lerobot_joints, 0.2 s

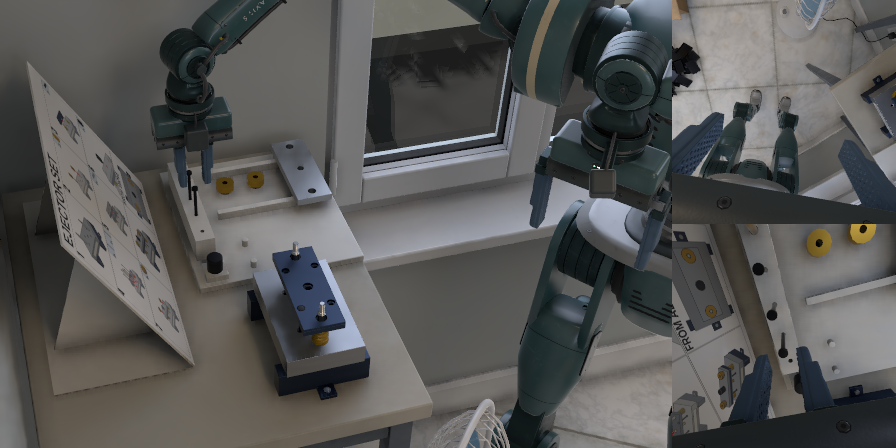R joints 5 107 -43 80 -62 58 -75, 286 -655 129, 0 1 -100, -75 66 0, 25. L joints 117 9 -88 88 -63 97 -98, 385 -35 389, 0 0 -100, 0 -100 0, 110. Torso joints 484. Base. Camera 1318 185 1171, -66 -38 -65, -53 85 4
{"right_j1.pos": 4.8, "right_j2.pos": 107.0, "right_j3.pos": -43.0, "right_j4.pos": 79.9, "right_j5.pos": -62.1, "right_j6.pos": 58.1, "right_j7.pos": -74.7, "right_grip.pos": 23, "left_j1.pos": 117.2, "left_j2.pos": 8.7, "left_j3.pos": -87.5, "left_j4.pos": 88.2, "left_j5.pos": -63.2, "left_j6.pos": 97.0, "left_j7.pos": -98.3, "left_grip.pos": 100, "t1.pos": 484.0, "forward.pos": 0.0, "left.pos": 0.0, "turn_left.pos": 0.0}

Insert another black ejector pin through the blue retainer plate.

{"right_j1.pos": 4.1, "right_j2.pos": 105.5, "right_j3.pos": -42.6, "right_j4.pos": 79.3, "right_j5.pos": -63.2, "right_j6.pos": 57.3, "right_j7.pos": -74.3, "right_grip.pos": 23, "left_j1.pos": 117.2, "left_j2.pos": 8.8, "left_j3.pos": -87.5, "left_j4.pos": 88.2, "left_j5.pos": -63.2, "left_j6.pos": 97.0, "left_j7.pos": -98.3, "left_grip.pos": 100, "t1.pos": 484.0, "forward.pos": 0.0, "left.pos": 0.0, "turn_left.pos": 0.0}
